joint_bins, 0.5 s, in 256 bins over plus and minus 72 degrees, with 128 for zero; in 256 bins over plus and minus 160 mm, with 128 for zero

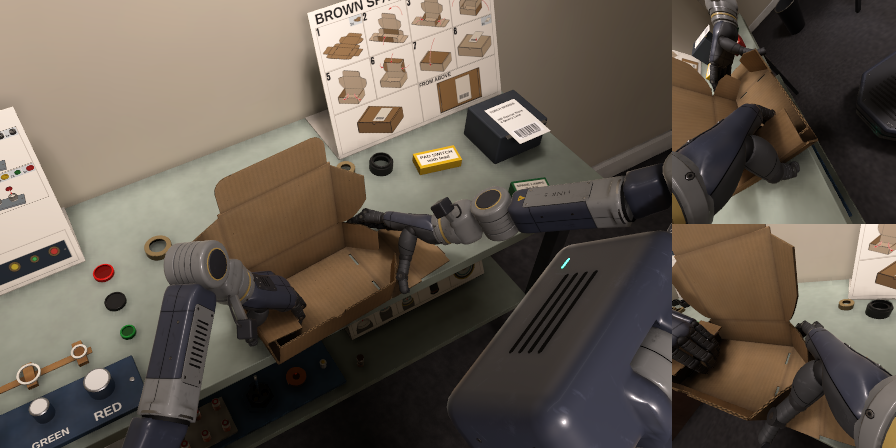R joints 53 94 -122 90 1 12 148, 546 -127 831, -6 75 -66, 100 7 0, 96, tips 15 -36 106, 21 130 107, 4 130 108, -12 131 104, -31 125 83. L joints 28 63 -62 77 78 -89 -50, 511 82 823, 0 14 -99, 0 99 14, 52, tips 15 -14 124, 21 -80 125, 5 -80 125, -13 -76 121, -27 -83 109. Torso joints 468. Base. Camera -47 258 1758, 57 -31 -76, -50 -87 -2

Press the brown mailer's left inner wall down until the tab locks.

124 126 128 130 129 122 128 254 128 128 128 128 128 128 128 128 128 128 128 128 128 128 128 128 128 128 128 128 128 128 143 128 130 128 128 126 129 127 127 128 128 128 128 127 128 128 128 128 128 128
